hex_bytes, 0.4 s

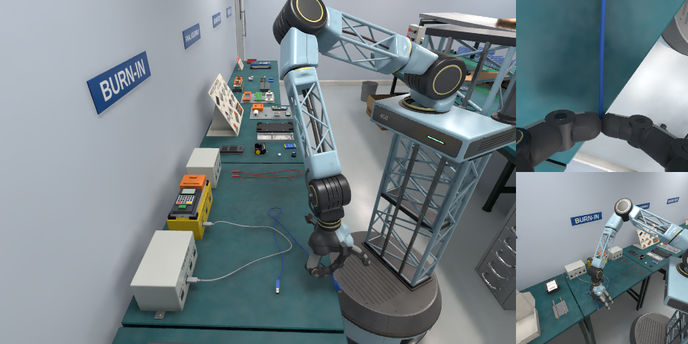R 197 704 541, 11 99 -7, 90 -7 43, 0, tips 0 -13 159, 30 110 168, 0 8 161, -30 110 168. Base. Camera 756, -1 55 84, 100 2 0

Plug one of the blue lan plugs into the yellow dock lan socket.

7F9791730822741973FF4800800800800800800800800800800800800800800800
